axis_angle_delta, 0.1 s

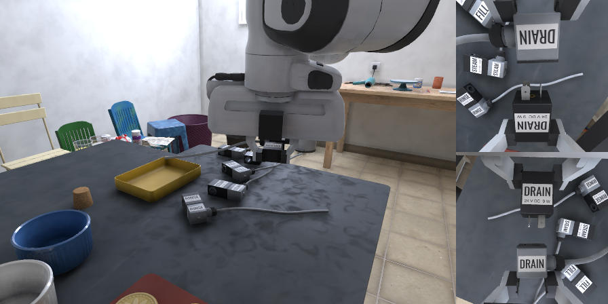R 566 31 106, -24 39 -89, 86 52 0, 27. L 515 127 109, 4 -7 -100, -87 -49 0, 30. Camera 276 493 269, 63 -70 -34, -74 -67 1

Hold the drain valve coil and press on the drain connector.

right position: -0.2 0.7 0.0; rotation: -0.21 -0.42 -0.88 0.8; gripper: 1.6
left position: 0.1 -0.5 -0.5; rotation: -0.32 0.76 0.57 0.2; gripper: 1.9
